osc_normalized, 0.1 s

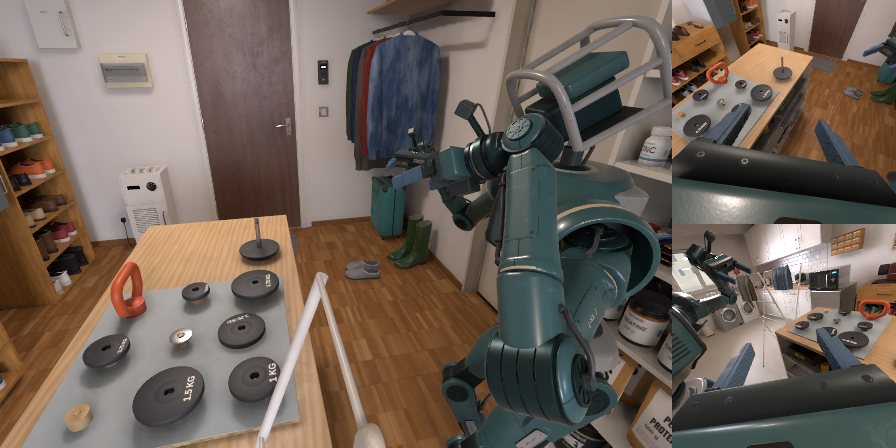R 377 -254 339, 28 96 -9, 96 -27 3, 87. L 343 165 432, 70 -52 -49, -68 -70 -22, 92. Base. Camera 364 799 632, 19 -89 -42, -98 -21 -1

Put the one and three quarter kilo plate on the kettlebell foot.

[0.119, 0.057, 0.016, -0.030, 0.034, -0.083, 0.15, 0.085, 0.009, -0.001, -0.019, 0.006, 0.098, 0.05, 0.000, 0.000, 0.000]
